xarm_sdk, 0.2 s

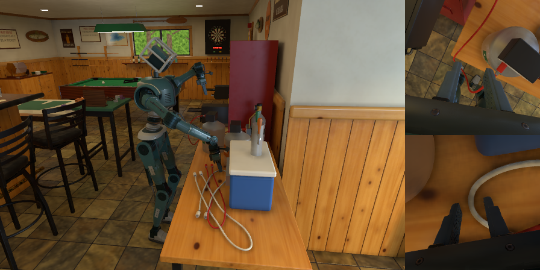R 538 -258 818, 28 6 -96, 17 -99 -1, 33. L 345 201 1221, 23 9 -97, 34 -94 0, 33. Base. Camera 735 -1687 1605, -20 91 -36, 98 21 -1
right.set_servo_cartesian([537.6, -258.0, 818.4, -179.4, -16.4, 9.5])
right.set_gripper_position(255)
left.set_servo_cartesian([344.8, 201.2, 1220.8, -179.9, -14.2, 19.9])
left.set_gripper_position(255)
base.move(0.0, 0.0, 0.0)

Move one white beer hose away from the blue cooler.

right.set_servo_cartesian([537.8, -258.1, 819.2, -179.4, -16.5, 9.5])
right.set_gripper_position(0)
base.move(0.1, 0.0, 0.0)
